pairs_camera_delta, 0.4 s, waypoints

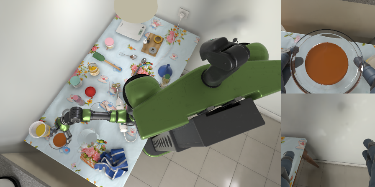R 605 -343 1240, 23 -51 83, 95 31 -7, 126, tips 0 -75 146, 12 74 147, -12 74 147. L -512 286 1094, -34 86 39, -91 -40 10, 101, tips 0 59 146, 12 -63 147, -12 -56 147. Base. Camera 1264, 3 -30 -95

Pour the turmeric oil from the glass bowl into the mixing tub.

R: position x=+0 y=+0 z=+0 index index_x=+0 index_y=+0 index_z=+0 middle middle_x=+0 middle_y=+0 middle_z=+0 | L: position x=-31 y=-64 z=-22 rotation rx=-0.5 ry=+4.5 rz=+13.8 grip=-15 thumb thumb_x=+0 thumb_y=-19 thumb_z=+1 index index_x=+0 index_y=+19 index_z=+2 middle middle_x=+0 middle_y=+20 middle_z=+0 | base forward=+0 left=+0 turn_left=+0.0
